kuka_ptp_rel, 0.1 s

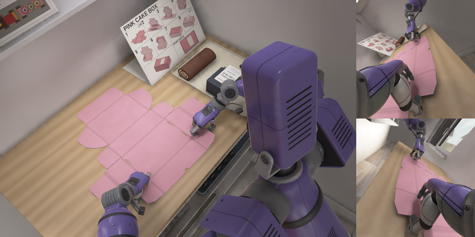R joints 67 65 -62 107 95 -45 -42, 442 -189 9, 4 9 -100, 38 92 10, 30, tips 15 14 108, 17 75 107, 6 44 74, -10 40 66. L joints 68 58 -60 104 93 -51 -43, 456 155 10, 3 -9 -100, -29 95 -10, 28, tips 15 -16 108, 16 -75 108, 6 -44 74, -10 -40 66. Torso joints 449. Base. Camera 0 474 1178, 39 -45 -80, -78 -63 -2

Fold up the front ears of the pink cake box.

R: PTP_REL {A1 0.46, A2 0.26, A3 0.27, A4 0.80, A5 -0.18, A6 -0.50, A7 0.98}
R: GRIP(27.9)
R: SET_thumb({thumb_x 0.3, thumb_y 2.7, thumb_z -0.2})
R: SET_index({index_x 0.0, index_y -1.1, index_z -0.5})
R: SET_middle({middle_x 0.0, middle_y 0.0, middle_z -1.1})
L: PTP_REL {A1 0.49, A2 0.16, A3 0.19, A4 0.84, A5 -0.23, A6 -0.47, A7 1.09}
L: GRIP(22.8)
L: SET_thumb({thumb_x -0.3, thumb_y -2.2, thumb_z -0.5})
L: SET_middle({middle_x 0.0, middle_y 0.0, middle_z -1.0})
L: SET_ring({ring_x 0.0, ring_y 0.0, ring_z -1.6})
